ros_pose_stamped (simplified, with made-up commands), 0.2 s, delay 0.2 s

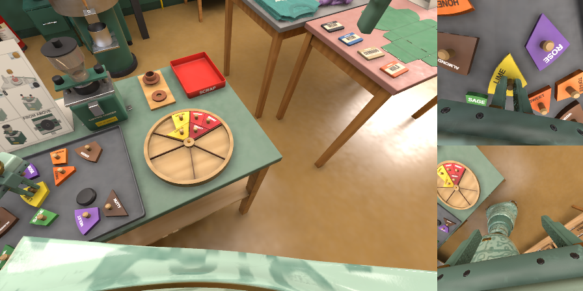R 361 -197 1285, 0 0 -100, 0 -100 0, 110. L 281 559 832, 1 -2 -100, 98 -20 1, 13. Base. Camera 122 5 1397, 53 4 -85, 8 -100 0
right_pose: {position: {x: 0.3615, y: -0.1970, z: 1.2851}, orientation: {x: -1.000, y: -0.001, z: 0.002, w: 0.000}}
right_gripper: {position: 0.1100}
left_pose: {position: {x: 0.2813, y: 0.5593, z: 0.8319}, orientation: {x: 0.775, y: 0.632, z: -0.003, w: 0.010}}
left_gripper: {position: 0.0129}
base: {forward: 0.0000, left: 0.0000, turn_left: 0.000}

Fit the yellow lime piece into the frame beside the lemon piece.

right_pose: {position: {x: 0.3616, y: -0.1972, z: 1.2850}, orientation: {x: -1.000, y: -0.001, z: 0.002, w: 0.000}}
left_pose: {position: {x: 0.2808, y: 0.5588, z: 0.8635}, orientation: {x: 0.775, y: 0.632, z: -0.003, w: 0.010}}
left_gripper: {position: 0.0000}
base: {forward: 0.0001, left: -0.0001, turn_left: 0.000}
